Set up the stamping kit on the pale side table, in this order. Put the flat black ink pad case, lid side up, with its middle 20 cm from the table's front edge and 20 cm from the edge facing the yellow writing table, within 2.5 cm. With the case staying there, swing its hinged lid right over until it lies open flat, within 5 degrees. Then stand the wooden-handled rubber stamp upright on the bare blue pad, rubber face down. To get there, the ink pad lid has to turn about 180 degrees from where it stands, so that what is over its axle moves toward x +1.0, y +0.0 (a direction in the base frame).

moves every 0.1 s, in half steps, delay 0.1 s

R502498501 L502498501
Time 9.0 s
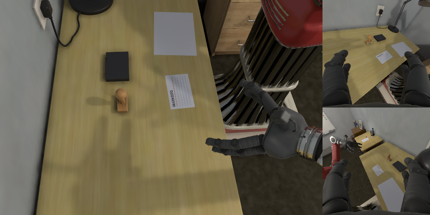C560 R529590434474539412410524537126t518426647i518574647m482574647r482426647e539620548 L544629318433548557552475582126t518574647i518426647m482426647r482574647e633661309

R510498489500496500500
R524498474500490500500
R532496463500486500500
R535496462500486500500
R524498474500490500500
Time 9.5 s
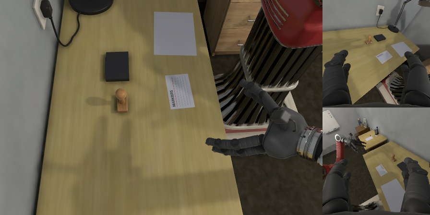C560 R535590427481540410408524530126t518426647i518574647m482574647r482426647e535620542 L544629318433548557552475582126t518574647i518426647m482426647r482574647e633661309

R513498488
hold
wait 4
R503496499
hold
R502496501
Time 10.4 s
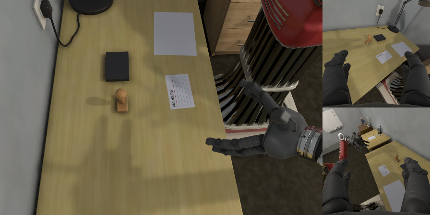C560 R536590425483540410407524528126t518426647i518574647m482574647r482426647e535619540 L545629318433548557552475582126t518574647i518426647m482426647r482574647e633661309

hold
hold
R503496499 L501494498
R503484499499500502500e503490499 L503484499e505486498
R504466500e505474498 L502466501e510466498
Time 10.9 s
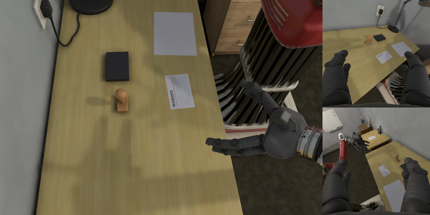C560 R536590425483540410407524528126t518426647i518574647m482574647r482426647e535619540 L544628318433548557552475582126t518574647i518426647m482426647r482574647e633660309

R506450501e508460497 L504452502499500502500e511452496
R504446502e509456496 L504446500e508448493
R500452500e506460496 L501452498e505452494
R498458499e508464497 L498456499e504456496
R500470500e511474501 L500470500e507464504
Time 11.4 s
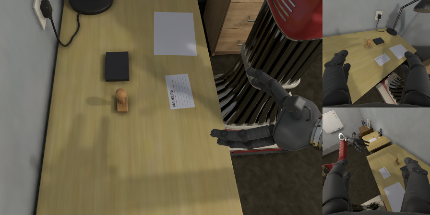C560 R536577425483539410407524528126t518426647i518574647m482574647r482426647e537608539 L545616318433547557553476582126t518574647i518426647m482426647r482574647e635647307

R500484500e511488501 L500486500501500498500e508476506
R500496500 Le504492504
hold
R500498500
hold
